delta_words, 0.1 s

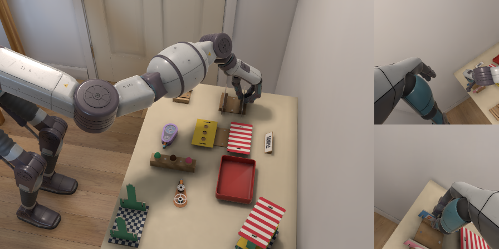R 226 1041 1041, 1 100 0, 98 -1 -18, 0, tips 21 47 153, 30 67 155, 6 68 155. L 83 622 1238, 0 100 0, -97 0 25, 119, tips 22 14 152, 30 -130 154, 6 -130 154. Base. Camera 1885, 2 76 65, 100 -2 0

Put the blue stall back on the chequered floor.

R right 0t501507498i499495498m500499500 L right 0 B500500500
